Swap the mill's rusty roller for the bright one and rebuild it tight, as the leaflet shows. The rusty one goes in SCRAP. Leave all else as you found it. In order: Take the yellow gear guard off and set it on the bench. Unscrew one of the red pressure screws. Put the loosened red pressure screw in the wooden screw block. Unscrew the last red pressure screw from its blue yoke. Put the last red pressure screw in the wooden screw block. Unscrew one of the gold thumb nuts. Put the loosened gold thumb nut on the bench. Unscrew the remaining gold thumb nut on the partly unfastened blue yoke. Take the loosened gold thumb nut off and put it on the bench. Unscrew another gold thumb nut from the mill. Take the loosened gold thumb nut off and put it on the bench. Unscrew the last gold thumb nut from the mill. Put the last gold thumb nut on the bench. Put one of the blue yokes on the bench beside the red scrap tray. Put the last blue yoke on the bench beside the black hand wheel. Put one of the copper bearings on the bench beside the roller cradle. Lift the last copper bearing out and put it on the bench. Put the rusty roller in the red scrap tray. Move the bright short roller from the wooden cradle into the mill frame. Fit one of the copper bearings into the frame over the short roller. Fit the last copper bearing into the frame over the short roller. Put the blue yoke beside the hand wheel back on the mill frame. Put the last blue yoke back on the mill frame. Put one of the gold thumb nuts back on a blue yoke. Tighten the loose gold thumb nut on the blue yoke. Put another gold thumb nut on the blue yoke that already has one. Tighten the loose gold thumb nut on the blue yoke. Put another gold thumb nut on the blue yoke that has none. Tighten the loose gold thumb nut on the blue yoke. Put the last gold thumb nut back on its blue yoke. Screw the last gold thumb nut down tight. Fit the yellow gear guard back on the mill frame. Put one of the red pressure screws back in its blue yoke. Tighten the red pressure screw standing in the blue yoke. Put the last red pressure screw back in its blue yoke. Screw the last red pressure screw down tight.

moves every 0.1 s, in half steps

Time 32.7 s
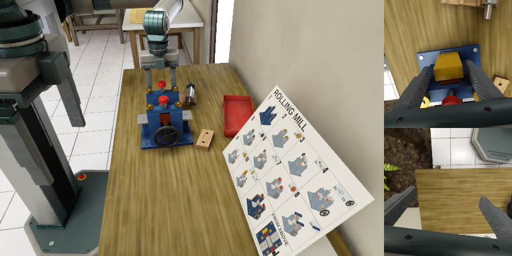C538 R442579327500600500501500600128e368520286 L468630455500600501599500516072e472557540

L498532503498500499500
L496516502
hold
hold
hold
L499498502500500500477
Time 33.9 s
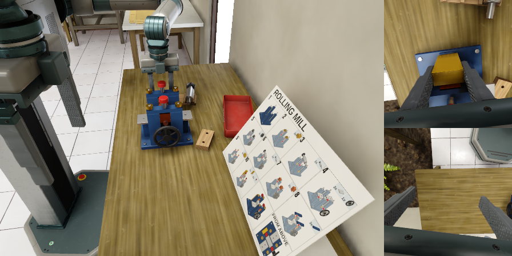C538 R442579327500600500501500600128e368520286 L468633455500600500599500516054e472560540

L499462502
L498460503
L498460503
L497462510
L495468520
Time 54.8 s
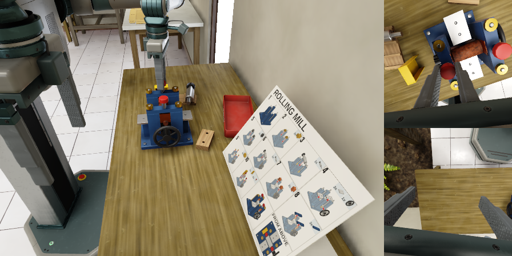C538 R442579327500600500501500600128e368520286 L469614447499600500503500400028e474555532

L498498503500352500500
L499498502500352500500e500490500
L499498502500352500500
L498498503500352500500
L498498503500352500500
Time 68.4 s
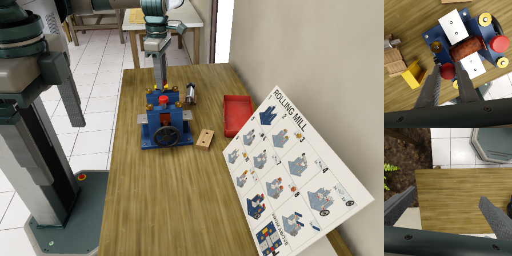C538 R442579327500600500501500600128e368520286 L469614447500600500490500401028e474555532

L496498502500352500500
L496498502500352500500e500490496
L496498502500352500500
L496498502500352500500
L496498502500352500500
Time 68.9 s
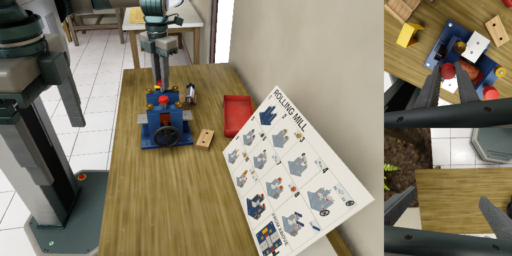C538 R442579327500600500501500600128e368520286 L469614447500600500574500433028e474553532

L496498502500352500500
L496498502499352502500e499488502
L496498502499352502500
L496498502500352500500
L496498502500352500500
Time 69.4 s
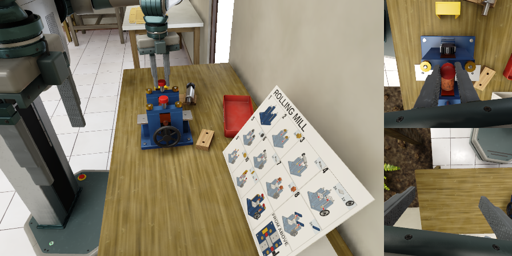C538 R442579327500600500501500600128e368520286 L469614447500600500592500540028e474551532

L496498502500352500500
L496498502500352500500
L496498502500352500500
L496496502500352500500
L496496502500352500500
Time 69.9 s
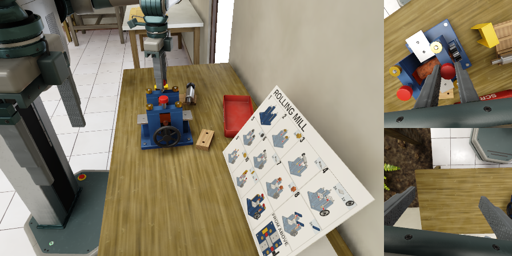C538 R442579327500600500501500600128e368520286 L469614447500600500511500599028e474550532

L496494502500352500500e500486500
L496494502500352500500
L496492502500358500500
L496492502500398500500
L496492502500442500500
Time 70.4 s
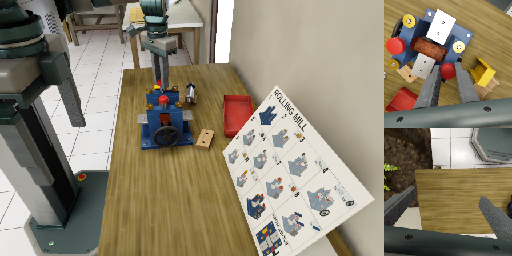C538 R442579327500600500501500600128e368520286 L469614447500600500427500569028e474547532

hold
hold
hold
hold
L496494502500548500510
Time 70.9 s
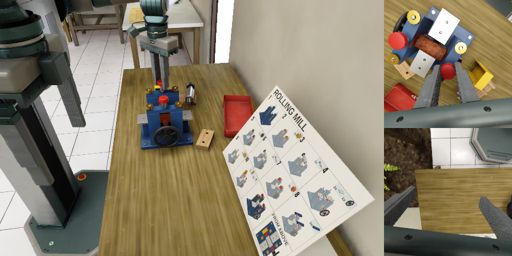C538 R442579327500600500501500600128e368520286 L469614447500600500424500565028e474547532

L496496502500594500500
L498498503500630500500e500506500
L499502502500642500500
L502502501500644500500
L500500500500646500500
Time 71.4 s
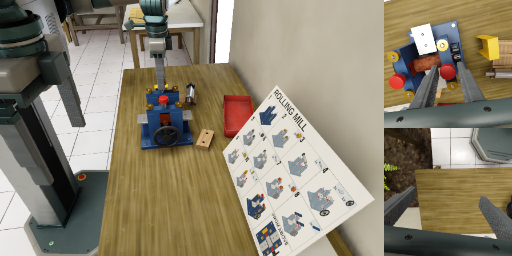C538 R442579327500600500501500600128e368520286 L469614447500600500503500600038e474549532

L499500502500646500500
L496498502500646500500
L496498502500646500500
L498498503500646500500e501508498
L499498502500646500500
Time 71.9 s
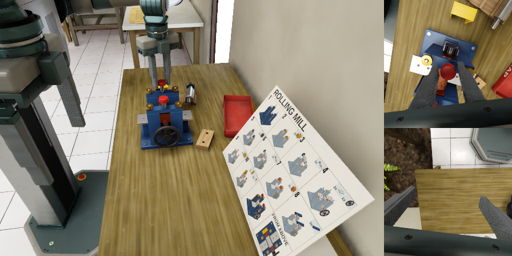C538 R442579327500600500501500600128e368520286 L469614447500600500587500549038e474552532

L499498502500646500500
L497500501500644500500
L497500501500644500500
L499498502500646500500
L498498503500646500500
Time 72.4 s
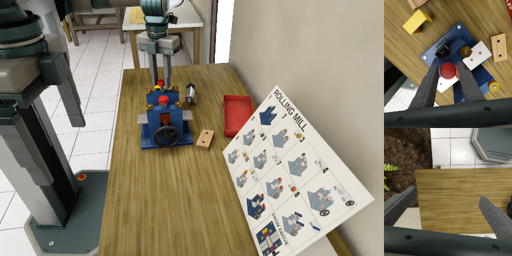C538 R442579327500600500501500600128e368520286 L469614447500600500587501451038e474553532

L498498503498646499500
Re501498503 L496498502498646499500e500502500
L499498502498646499500
L499498502500646500500
L499498502500646500500
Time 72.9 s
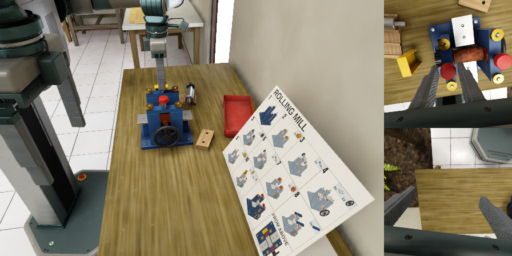C538 R442579327500600500501500600128e368520286 L469614447500600500502500400038e474554532

L497498501500646500500
L497498501500646500500
L496498502500644500500
L498498503500644500500
L498500503500640500500
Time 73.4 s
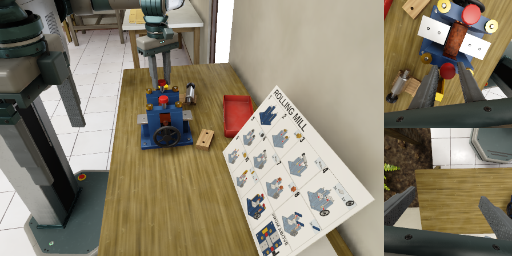C538 R442579327500600500501500600128e368520286 L469614447500600501422500438038e474556531

L499500502500616500500e501500503
L497498501500586500500
L497498501500550500500
hold
hold
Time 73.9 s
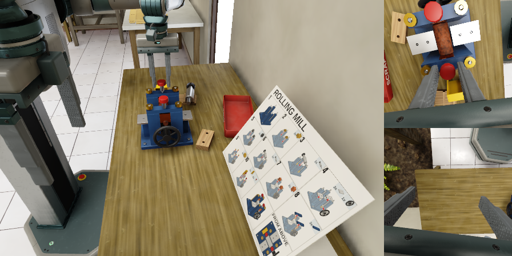C538 R442579327500600500501500600128e368520286 L469614447500600501400500492038e474556531

L498498503500502500481
hold
hold
hold
L496498502500492500500
L496498502500452500500
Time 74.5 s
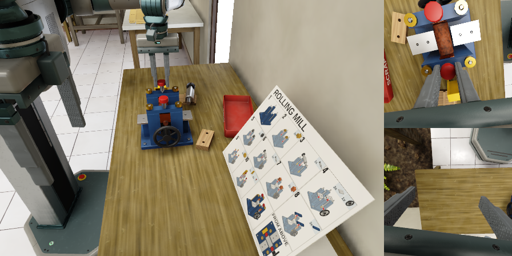C538 R442579327500600500501500600128e368520286 L469614447500600501400500490028e474556531

L496498502500408500500
L496498502500372500500
L496498502500358500500
L496498502500352500500
L498498503500352500500
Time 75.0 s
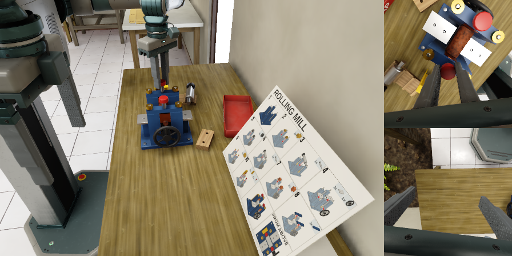C538 R442579327500600500501500600128e368520286 L469614447500600500436500423028e474555531

L498498503500352500500
L496498502500352500500e500492500
L496498502500352500500
L497498501500352500500
L497498501500352500500
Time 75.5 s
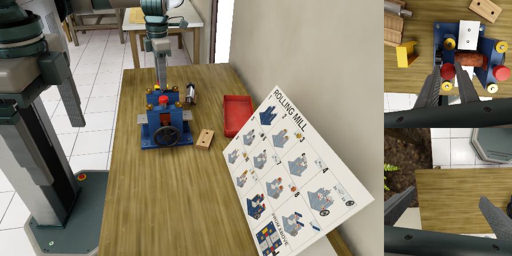C538 R442579327500600500501500600128e368520286 L469614447500600500535500406028e474554532

L497498501500352500500
L497498501500352500500e500488500
L496498502500352500500
L496498502500352500500
L498498503500352500500
